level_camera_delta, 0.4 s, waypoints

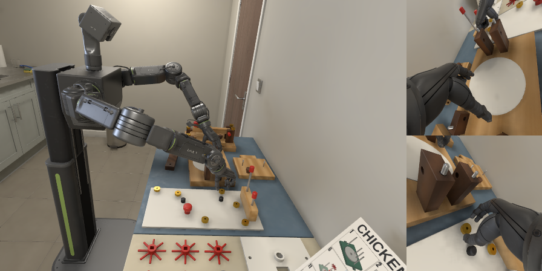R 135 566 774, 0 100 0, 82 0 57, 37, tips 13 15 104, 20 64 105, 5 64 105, -8 34 56, -18 33 50. L 81 530 1012, 0 100 0, -78 0 63, 81, tips 13 10 103, 18 -89 104, 3 -90 105, -11 -90 102, -24 -88 86. Base. Camera 1469, 4 41 91, 100 -10 0

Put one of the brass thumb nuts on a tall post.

R500518500500500500485t500508500i500491500m500491500r500500500l500499500 L500500500 B500500500
